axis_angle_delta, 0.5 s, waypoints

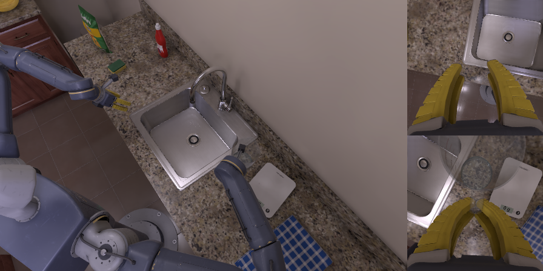R 485 -431 1068, 37 -1 -93, -4 -100 -1, 0. L 525 169 1126, 47 -8 -88, -17 -99 0, 52. Camera 138 -477 2006, 41 23 -88, 47 -88 -1

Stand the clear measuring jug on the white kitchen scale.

right position: -1.8 -11.9 -0.8; rotation: -0.12 -0.22 -0.97 2.5
left position: 0.0 0.0 0.0; rotation: 0.86 0.38 0.34 0.1; gripper: 5.1
